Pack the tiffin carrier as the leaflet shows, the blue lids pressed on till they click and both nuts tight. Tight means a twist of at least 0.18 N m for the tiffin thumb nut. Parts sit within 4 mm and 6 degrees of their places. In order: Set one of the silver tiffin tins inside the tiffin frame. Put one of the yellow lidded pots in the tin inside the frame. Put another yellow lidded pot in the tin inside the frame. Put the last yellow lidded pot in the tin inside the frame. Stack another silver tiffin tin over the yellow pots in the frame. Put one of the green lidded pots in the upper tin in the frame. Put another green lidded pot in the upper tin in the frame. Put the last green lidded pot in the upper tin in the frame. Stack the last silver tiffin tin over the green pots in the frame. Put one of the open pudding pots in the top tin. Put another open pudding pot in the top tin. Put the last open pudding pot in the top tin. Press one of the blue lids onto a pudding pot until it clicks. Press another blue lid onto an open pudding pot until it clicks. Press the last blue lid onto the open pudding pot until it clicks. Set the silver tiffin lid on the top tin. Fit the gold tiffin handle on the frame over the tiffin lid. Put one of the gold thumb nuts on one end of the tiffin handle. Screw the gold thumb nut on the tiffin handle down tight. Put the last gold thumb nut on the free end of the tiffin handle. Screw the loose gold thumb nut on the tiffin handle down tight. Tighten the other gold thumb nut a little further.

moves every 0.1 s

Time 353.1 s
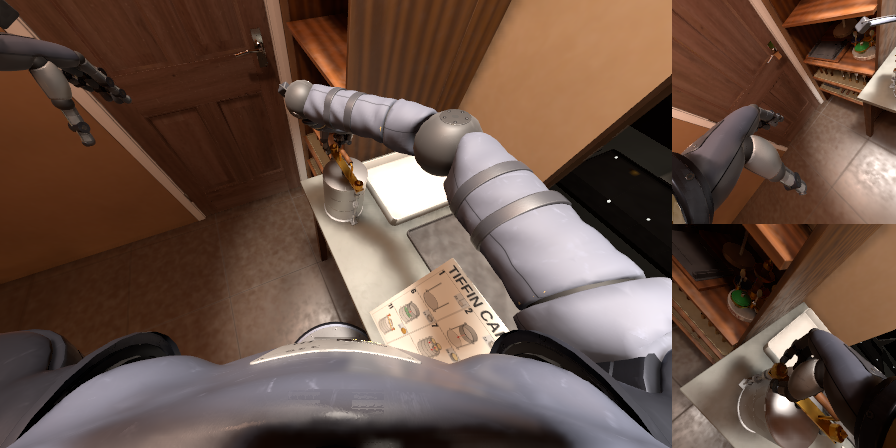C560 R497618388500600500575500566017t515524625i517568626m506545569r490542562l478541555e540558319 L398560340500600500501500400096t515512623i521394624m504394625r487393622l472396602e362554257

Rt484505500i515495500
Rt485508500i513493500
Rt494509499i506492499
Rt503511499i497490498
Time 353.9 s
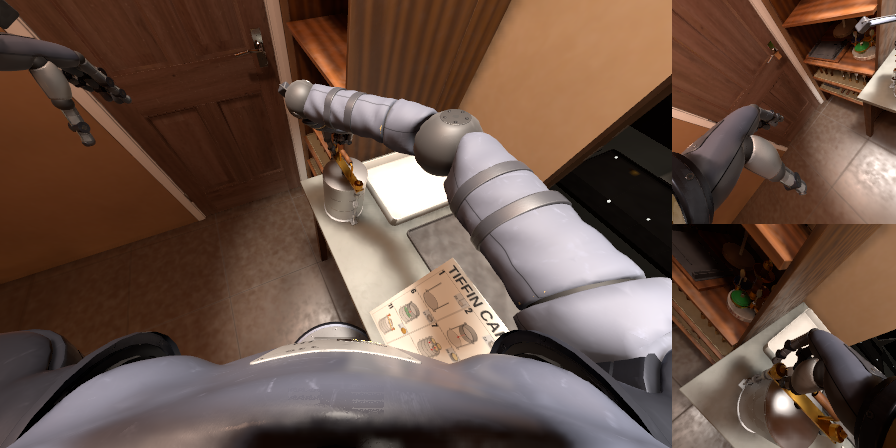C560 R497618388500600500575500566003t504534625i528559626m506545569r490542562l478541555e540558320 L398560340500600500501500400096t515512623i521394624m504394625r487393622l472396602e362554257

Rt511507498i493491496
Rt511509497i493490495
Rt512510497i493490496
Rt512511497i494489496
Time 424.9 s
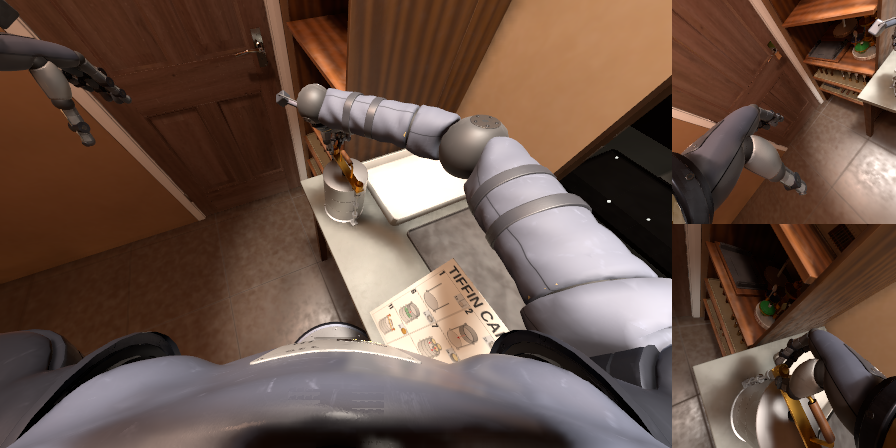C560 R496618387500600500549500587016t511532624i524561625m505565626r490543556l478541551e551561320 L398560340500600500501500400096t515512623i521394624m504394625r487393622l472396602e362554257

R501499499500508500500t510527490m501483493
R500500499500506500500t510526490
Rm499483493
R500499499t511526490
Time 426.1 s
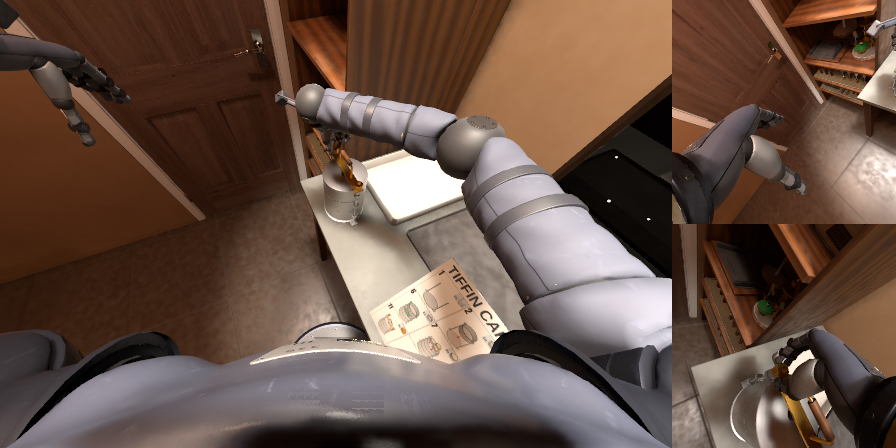C560 R496618387500600500549500587022t511530624i525563625m506568626r490543556l478541551e551561320 L397560340500600500501500400096t515512623i521394624m504394625r487393622l472396602e362554257

Rt501492500i500508500m500507499r500498502l501499502
Rt503493500i499508500m500505499r500499504l500499503
Rt503495500i499505500m500501499r500498507l501498506
Rl500500504
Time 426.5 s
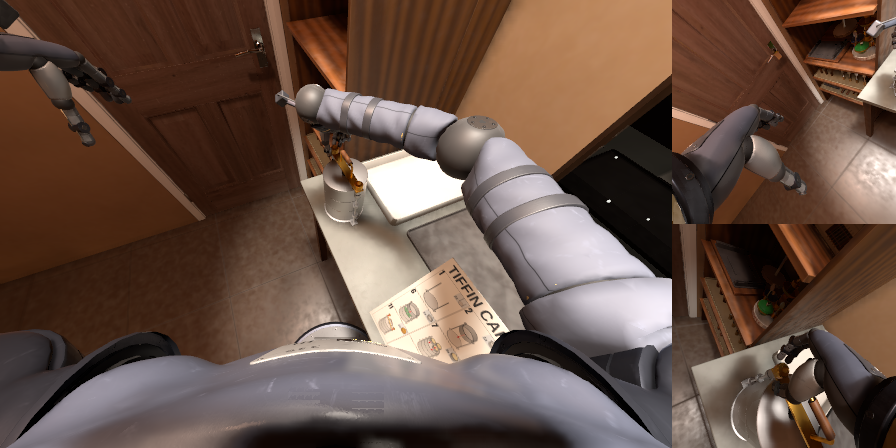C560 R496618387500600500550500587036t513522624i524571625m506574625r490542560l478540554e551561320 L398560340500600500501500400096t515512623i521394624m504394625r487393622l472396602e362554257

Rt502500500r500500504l501500502
Rm500499500r500500502l500500502
Rr500500502
R501499500t500499500i500501500
R501495500m500501500r500500502l500500502
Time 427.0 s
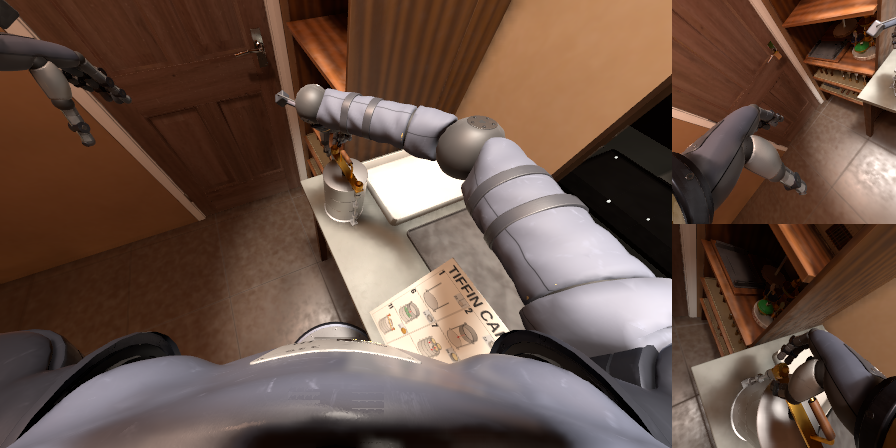C560 R496618387500600500550500587035t515522624i524571625m506572625r490541565l478539558e551561320 L398560340500600500501500400096t515512623i521394624m504394625r487393622l472396602e362554257

R500489500t500499500r500499501
R500483500r500499501
R500477499l501500501e502486502
R503469495e508482502
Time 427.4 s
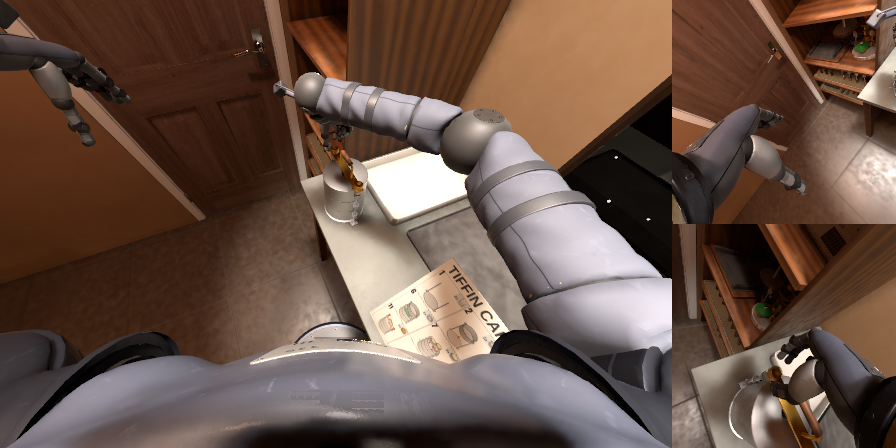C560 R496611387500600500550500587036t515521624i524572625m507573625r490540566l478539559e552557321 L398560340500600500501500400096t515512623i521394624m504394625r487393622l472396602e362554257

R507464488e515479502
R513466476499502500500
R518473466499504500500
R522483460500506500500
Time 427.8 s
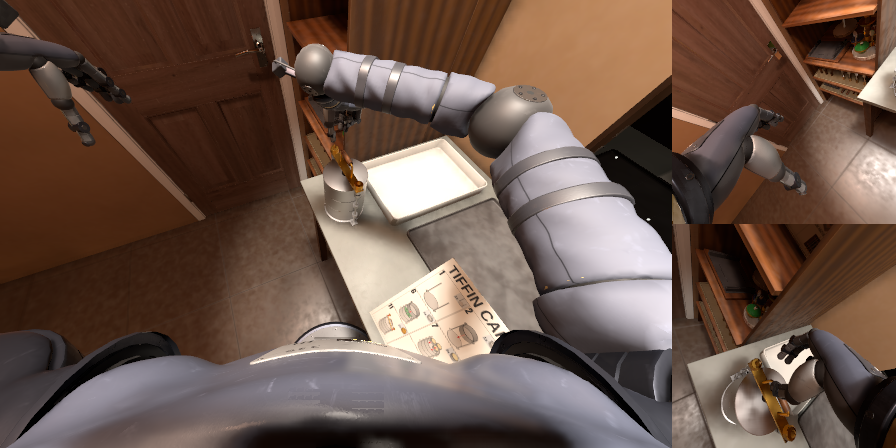C560 R501597378500600500552500585037t515521624i524572625m506573625r490540566l479539560e561550321 L398560340500600500501500400096t515512623i521394624m504394625r487393622l472396602e362554257

R524493457500507500500e532498496
R523503456499507500500e530491496
R522513458499506500500e525483495 Le499497498
R519522464499505500500e520485495
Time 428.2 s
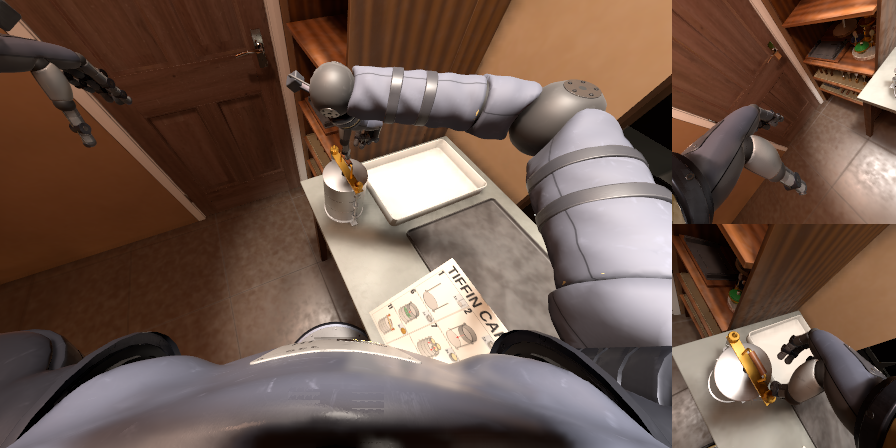C560 R510598360500600501560499580037t515521624i524572625m506573625r490540566l479539560e574547319 L398561340500600500501500400096t515512623i521394624m504394625r487393622l472396602e362554257

R515529471e513495496 Le501503502
R509527482499502499500
R504521492
R501512498499500500500
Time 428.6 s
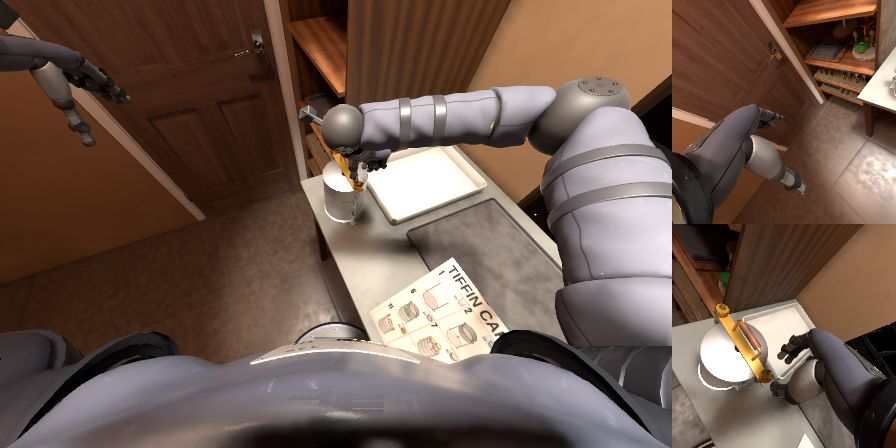C560 R515608352500600500563499578037t515521624i524572625m506573625r490540566l479539560e577547318 L397560340500600500501500400096t515512623i521394624m504394625r487393622l472396602e362554257

hold
hold
hold
hold
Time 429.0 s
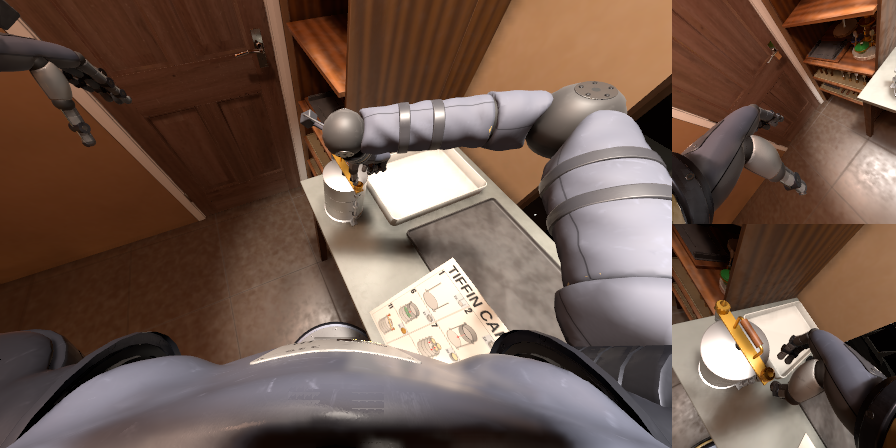C560 R515609352500600500562500578037t515521624i524572625m506573625r490540566l479539560e577548318 L397560340500600500501500400096t515512623i521394624m504394625r487393622l472396602e362554257

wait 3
R500500500
hold
hold
R498506500500499500500t500502500m500499500
R496512500500498500500t501507499i500498500m500496499r500500499l500500499
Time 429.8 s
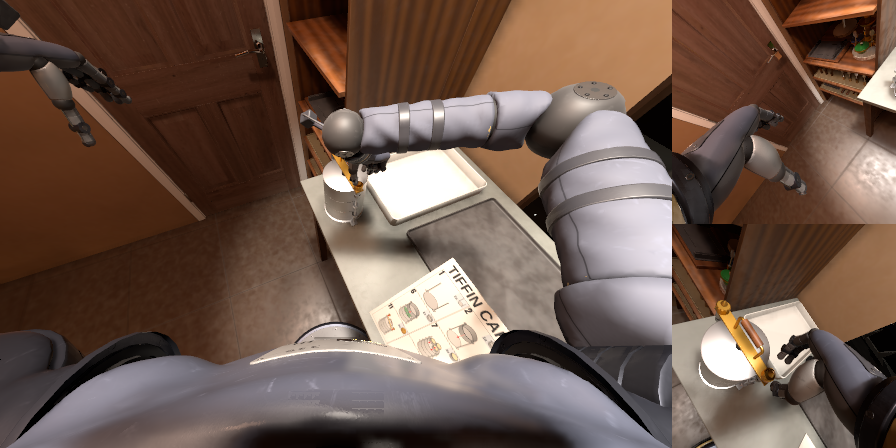C560 R515610352500600500562500578036t515522624i524572625m506573625r490540566l479539560e577548318 L398560340500600500501500400096t515512623i521394624m504394625r487393622l472396602e362554257

R496515500t500502500i500499500m500499500r499500500l500499500
R497516500500499500500t500499500
R499514500r500500501
R500511500
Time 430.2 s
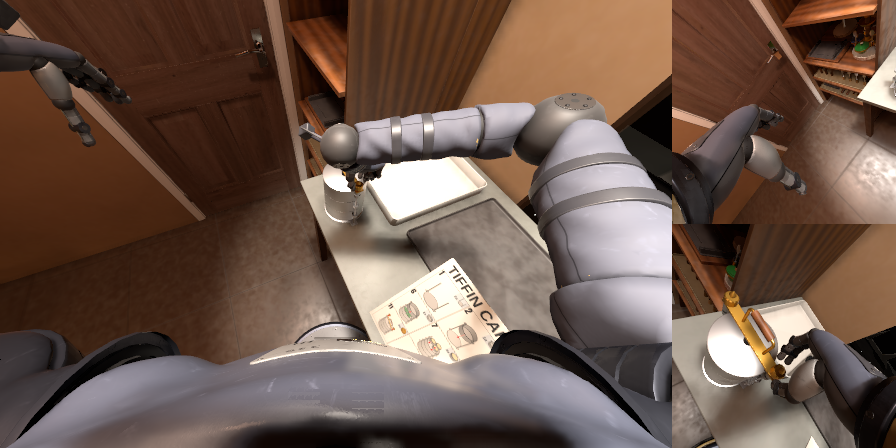C560 R513617352500600500561500580033t515523624i524571625m507571625r490540566l479539560e576552319 L398560340500600500501500400096t515512623i521394624m504394625r487393622l472396602e362554257

R500506500
hold
hold
Rt500504500i500497500m500496500
Rt500511500i500489500m500488500
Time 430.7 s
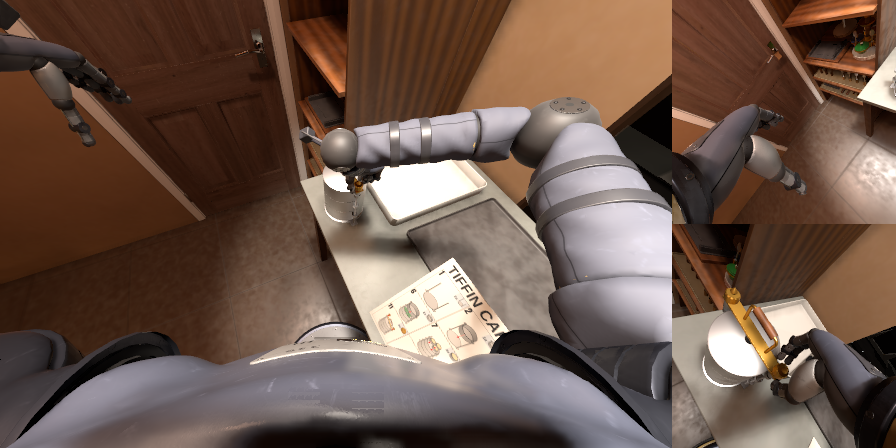C560 R513618352500600500561500580033t515523624i524571625m507571625r490540566l479539560e576553319 L398560340500600500501500400096t515512623i521394624m504394625r487393622l472396602e362554257

Rt500511500
Rt500501500i499500500m500499500l500501500
Rt501503498i499503499m499499497r500500498l500501498
R500500499t501508497i499500499m499497497r500500497l501500497
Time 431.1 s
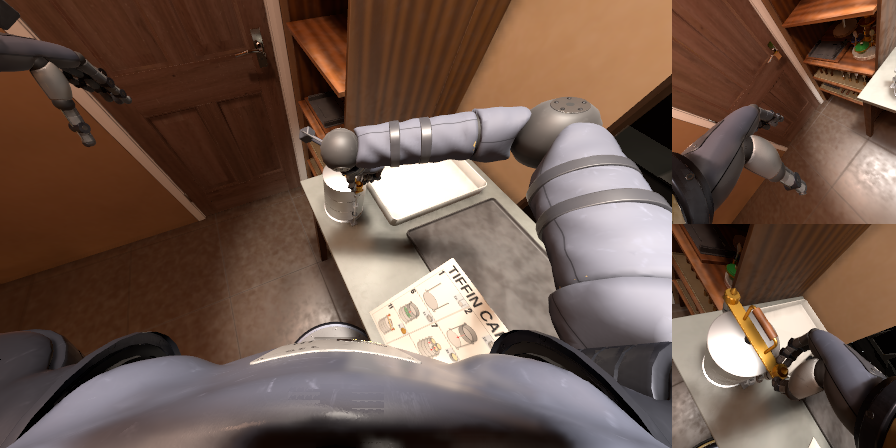C560 R513618352500600500561500580023t515529624i523566625m506566626r490540566l479539559e576553319 L397560340500600500501500400096t515512623i521394624m504394625r487393622l472396602e362554257

Rt501510497i500497499l501500497
Rt500509498i500495499m500494498r500500497l501501497
Rm500493498r500500497l501500497
Rr500500497l500500498
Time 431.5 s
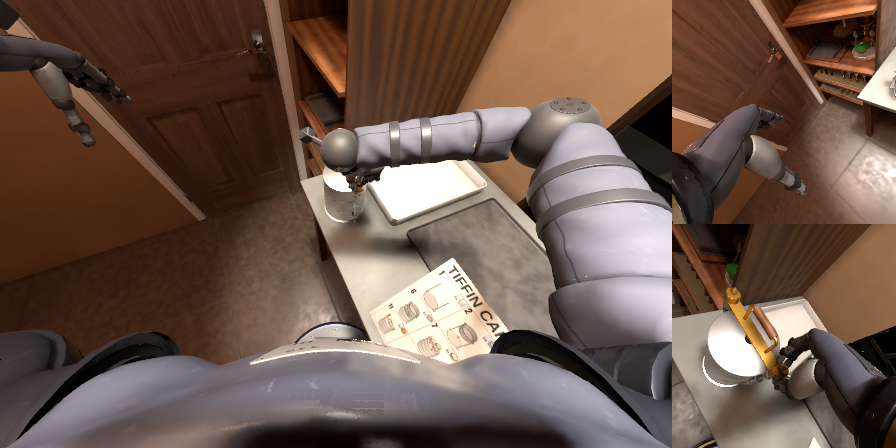C560 R513618352500600500561500580019t515531624i523564624m506566625r490540562l479540555e576553319 L397560340500600500501500400096t515512623i521394624m504394625r487393622l472396602e362554257

Rt500509497r500500497l500500498
Rt500510497m500493498r500500497l500500498
Ri499496499l500501498
hold
Rr500501498l500501499
hold
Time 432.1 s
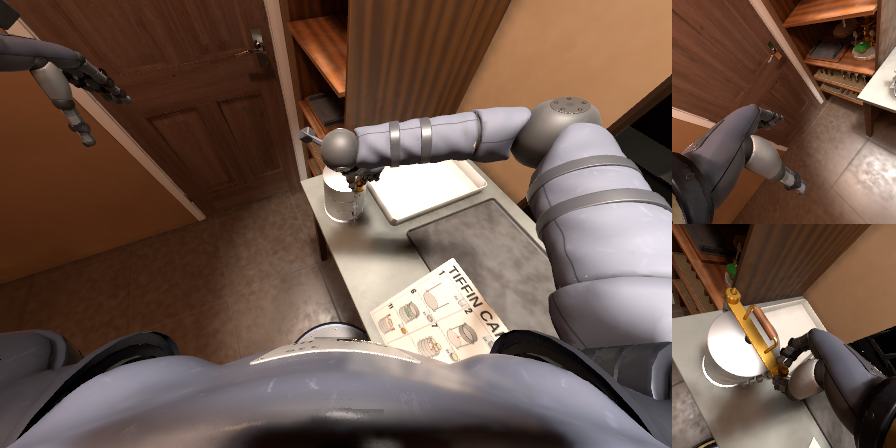C560 R513618352500600500561500580019t515531623i523564624m506565625r491540557l479541552e576553319 L398560340500600500501500400096t515512623i521394624m504394625r487393622l472396602e362554257

Rt499506499i500498500m500495499l500501499
Rr499501499l500501499
hold
Rr499502499
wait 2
Rt500513496i499495498m499493497r500501500
Rt501521493i499491497m499489495
R500500500500503500500t501521492m499488495
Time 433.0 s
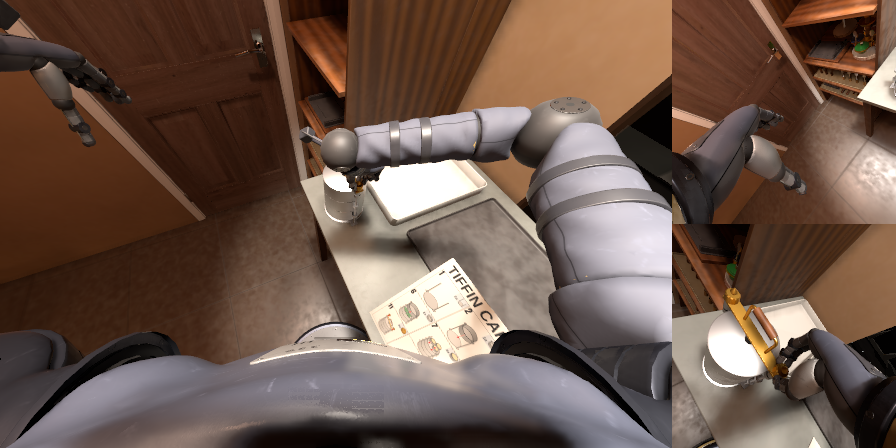C560 R513618352500600500561500579018t515531624i523563624m506565625r490543556l478542551e576553319 L398560340500600500501500400096t515512623i521394624m504394625r487393622l472396602e362554257

R500500500500506500500t501522492i499490497m500488495
R501500500500508500500e493498502
R501500500500508500500 Le500500500
R501500500500508500500
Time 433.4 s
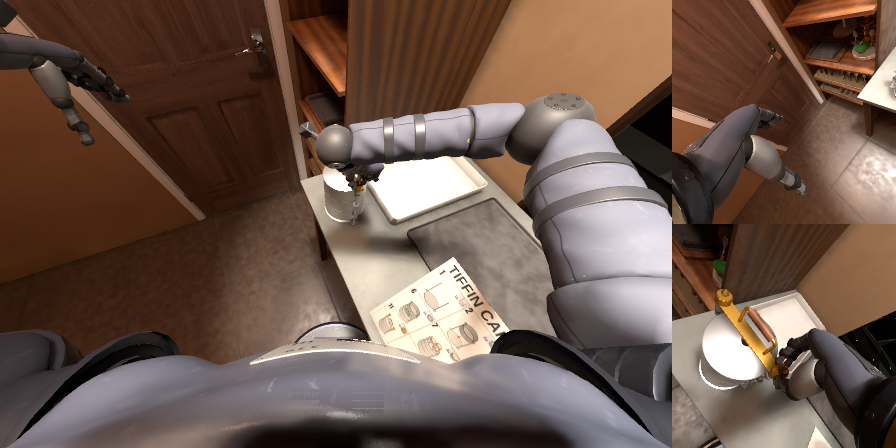C560 R513618352500600500569500572018t514531624i524562624m507565625r490543556l478542551e573552319 L398560340500600500501500400096t515512623i521394624m504394625r487393622l472396602e362555257

R501500499500508500500
R501500499500508500500
R500500499500508500500t504523491m499487495e492497502
R500500499500508500500t505526489i498489496m499485494 Le500500500
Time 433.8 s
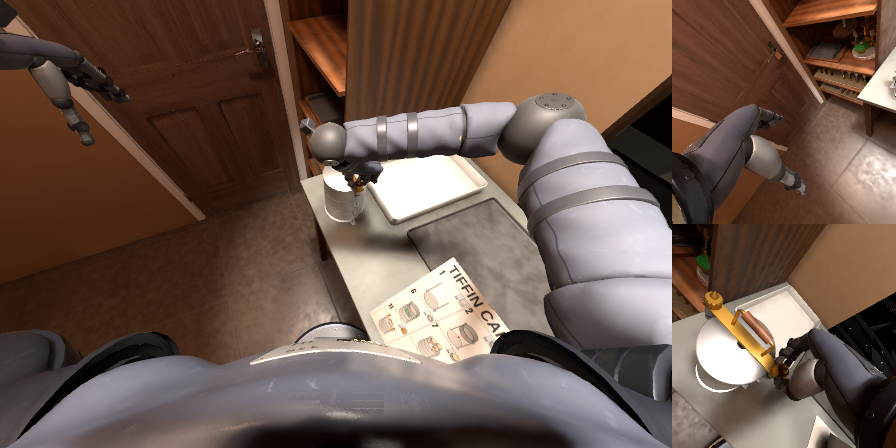C560 R513618352500600500576500565017t513532624i524562624m507565625r490543556l478542551e571552320 L397560340500600500501500400096t515512623i521394624m504394625r487393622l472396602e362554257

R501500500499508500500t506529488i497487496m499483494e492494502
R501500499499508500500t506530487i497487495m499482493 Le500497499
R501500499500508500500
R501500500500508500500i498486495e494496501
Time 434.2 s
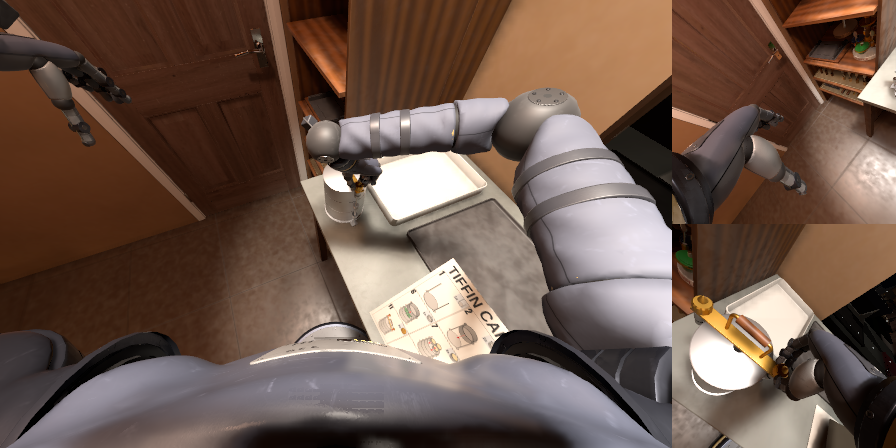C560 R513619352500600500584500554017t514532624i523562624m506565626r490543556l478542551e568551320 L398561340500600500501500400096t515512623i521394624m504394625r487393622l472396602e362554257

R500500499500507500500e493493502
R500500499500505500500
hold
hold
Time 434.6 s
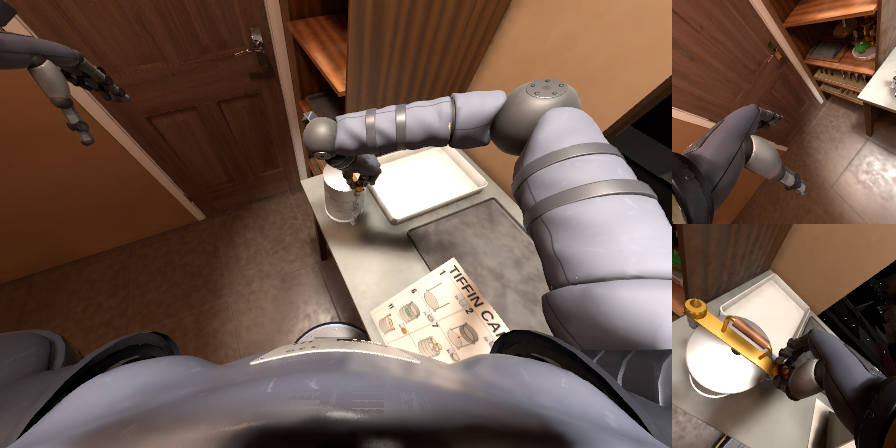C560 R513618352500600500587500549016t514532624i524561624m505565626r490543556l478542551e566548320 L398560340500600500501500400096t515512623i521394624m504394625r487393622l472396602e362554257

hold
R501500499500496500500t504523491i497490496m500487494
R500500499500493500500t501508498i499497499m500495499
R500500499500495500500t500499500i500501500m500501500
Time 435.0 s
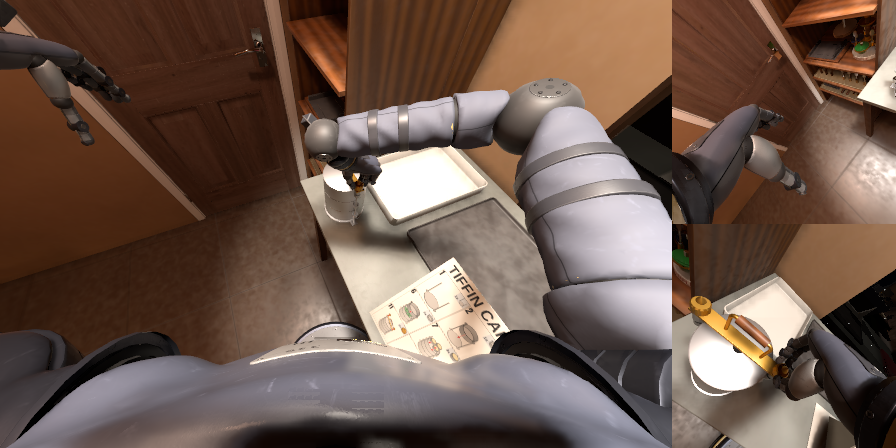C560 R513618352500600500584500554018t515531624i524563625m505566626r490543556l478542551e567548320 L398560340500600500501500400096t515512623i521394624m504394625r487393622l472396602e362554257

Rt499498500i501501500m500502500
Rt499497500i500503500m500503500
R500500500t499496500i500504500m500504500
Rt500492500i499508500m500506499r500499502l501498502
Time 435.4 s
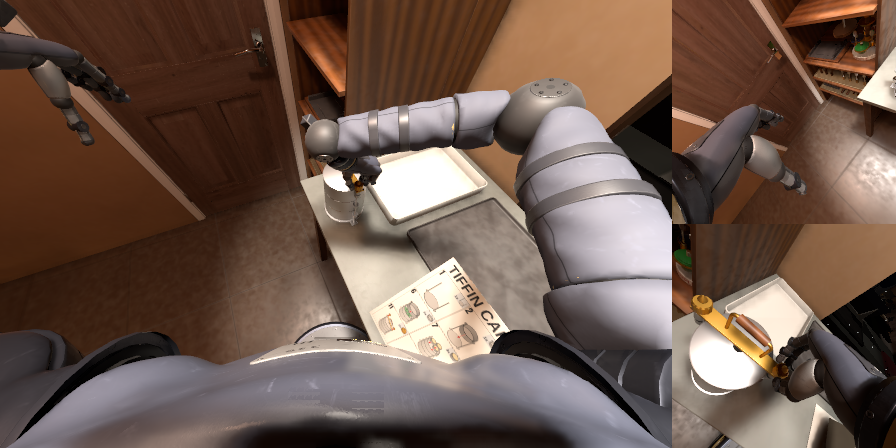C560 R513618352500600500584500555026t514527624i524566625m505569626r490543556l478542551e567548320 L398560340500600500501500400096t515512623i521394624m504394625r487393622l472396602e362554257

Rt500494500m501503499r500498506l501497503
Rt501496500i500503500r500499504l500499504
Rr500499503l500499503
Rr500500502
Rl500500502
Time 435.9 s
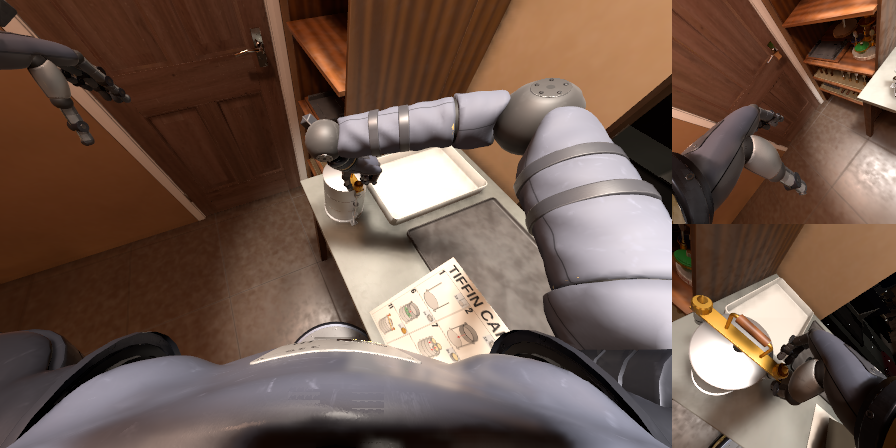C560 R513618352500600500584500555034t515522624i524571625m506572625r490541561l478539556e567548321 L397560340500600500501500400096t515512623i521394624m504394625r487393622l472396602e362554257

R501500500500499500500r500500502
R501500500500497500500r500500502l501500502
R501499500500496500500r500500502l501500502
R500499500500496500500r500500502
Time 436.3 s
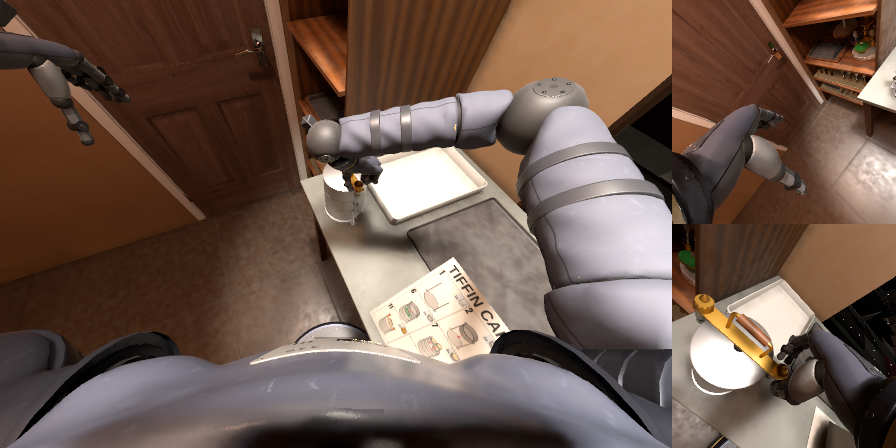C560 R514618352500600500582500557034t515522624i524571625m506572625r490541564l479539558e568548320 L398560340500600500501500400096t515512623i521394624m504394625r487393622l472396602e362554257

R500499500500496500500l500500502
Rr500499501
Rr500499501
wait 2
Rt500507500i499493500m500492500
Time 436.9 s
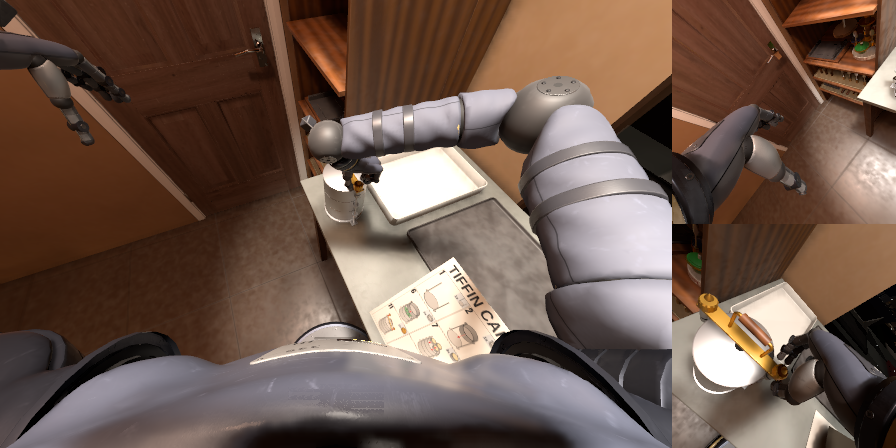C560 R514617352500600500580500560034t515522624i524571625m506572625r490540566l478539560e568547320 L398560340500600500501500400096t515512623i521394624m504394625r487393622l472396602e362554257

Rt500511500i499490500m500488500
Ri500490500m500489500
Rt500501500i500501500m500500499
Rt501504499i500502500m499499498r500501498l500500498
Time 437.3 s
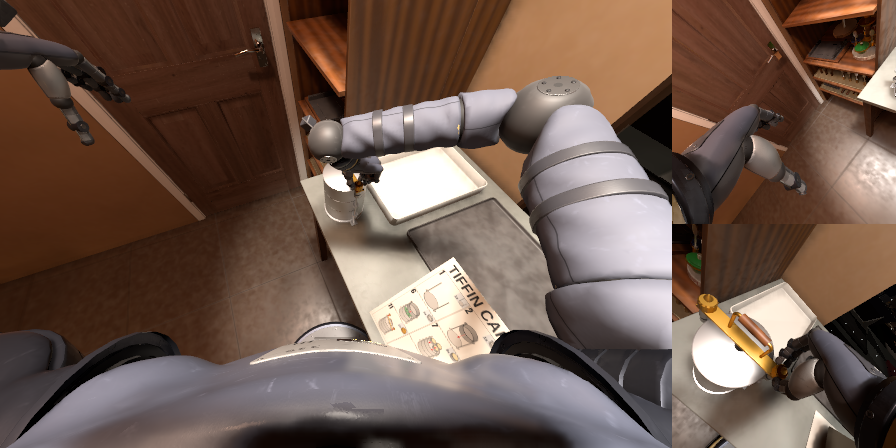C560 R514617352500600500580500560021t515528625i524563625m507564626r490540566l478539560e568547320 L397560340500600500501500400096t515512623i521394624m504394625r487393622l472396602e362554257

Rt501506498i499501500m499498498r500500497l501500497
Rt500503499i500501500m500499499
Rt500504499i500498499m500496499r500500497l501501497
Rr500500497
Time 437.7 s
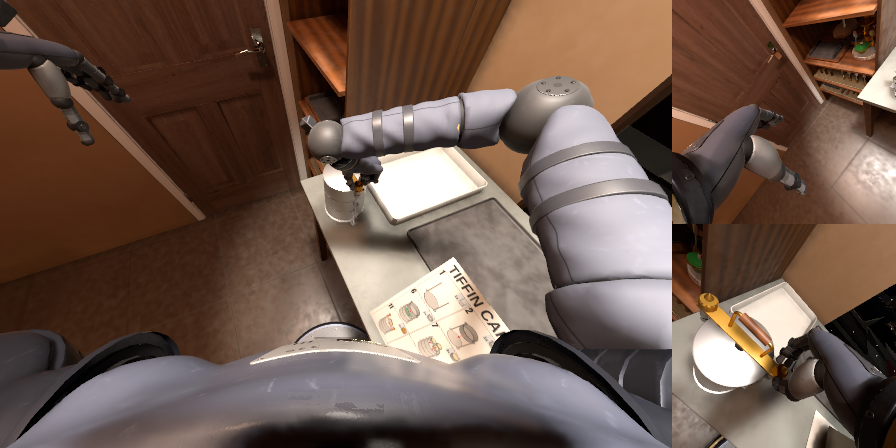C560 R514617352500600500580500560021t515529624i524565625m506566625r490540563l479539557e568547320 L398560340500600500501500400096t515512623i521394624m504394625r487393622l472396602e362554257

Ri500498500l500500498
Rt500505499m500496499r500501498l500500498
Rt500506499i499498500r500501498
Rt500505499i500499500r500501498l500501498
Rt500504499
Rt500505499r499501499
Rt500504499
hold
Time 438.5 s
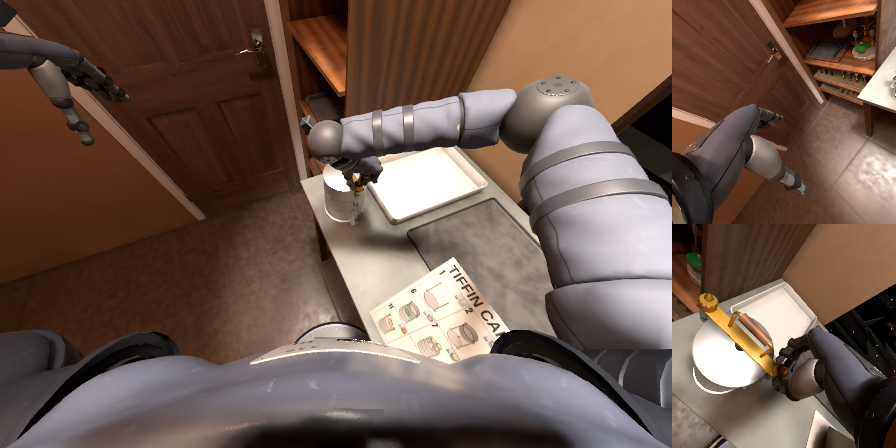C560 R514617352500600500580500560020t515529624i524563625m506565625r490542558l478541553e568547320 L398560340500600500501500400096t515512623i521394624m504394625r487393622l472396602e362554257

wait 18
Rt499504499m500497500l500500501
hold
Rt499505499i499498499
hold
Rt499506498i499497499m500495498l501500500
Rt500508498r500501499l501500499
Ri500497499r500501498l501501498
R500500499t500511497i500496499m500494498
Rt501518495i499492498m500490497r500500499
Rt502523492i498490497m499488495
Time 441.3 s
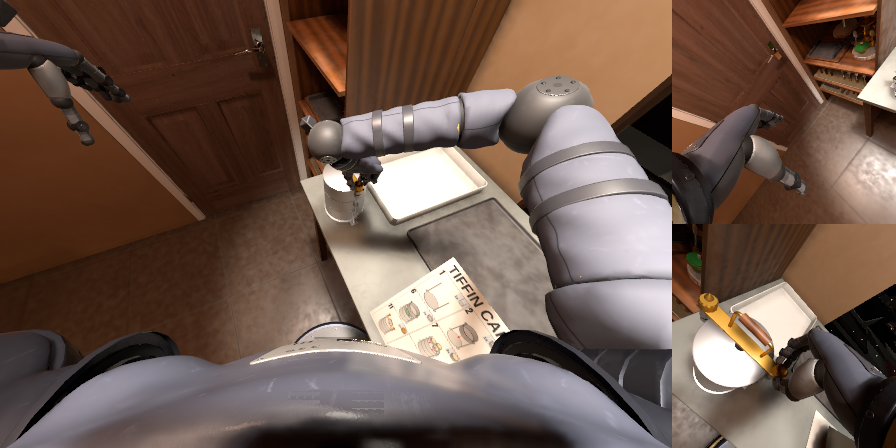C560 R513617352500600500580500560019t515530624i524562625m507565626r490543557l479542552e568547320 L398560340500600500501500400096t515512623i521394624m504394625r487393622l472396602e362554257

R500500499500503500500m499487495
R501500499500506500500r500501499l500500499
R501500499500508500500t502525491i498489496m499485494
R501500499500508500500t502528489i498487496m499484493
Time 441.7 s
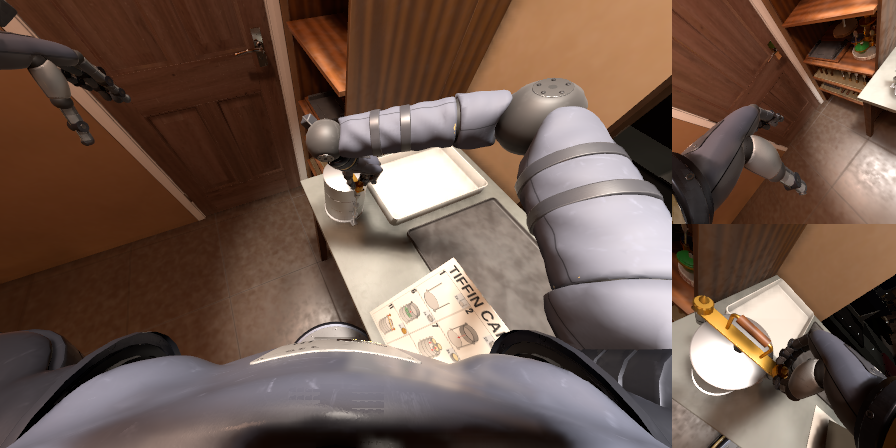C560 R514617352501600500584500555017t515531624i523562624m506565626r490543556l478542551e567548320 L398560340500600500501500400096t515512623i521394624m504394625r487393622l472396602e362554257

R501500499500508500500t503531487i498486495m499482492
R501500499500508500500
R501500499500509500500
R501500499500509500500
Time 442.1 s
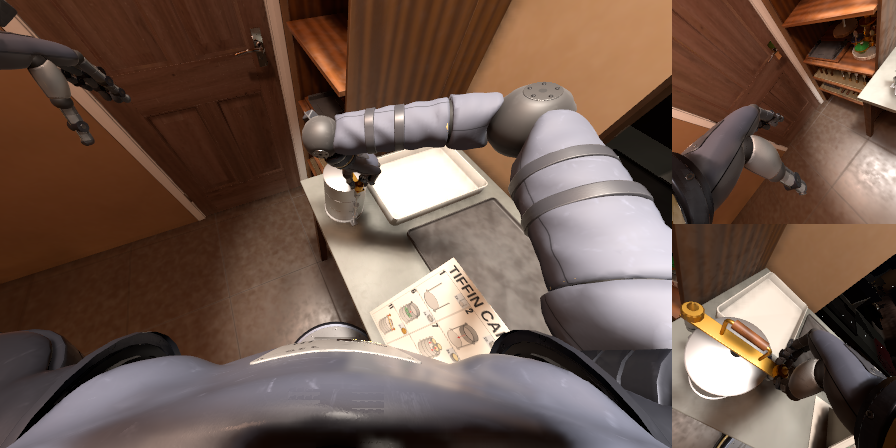C560 R514617352501600500590500544017t514531624i523560624m506564626r490543556l478542551e565550321 L398560340500600500501500400096t515512623i521394624m504394625r487393622l472396602e362554257

R501500499500508500500
R501500499500508500500e497499500
R501500499500508501500
R501500499500508500500e494495501
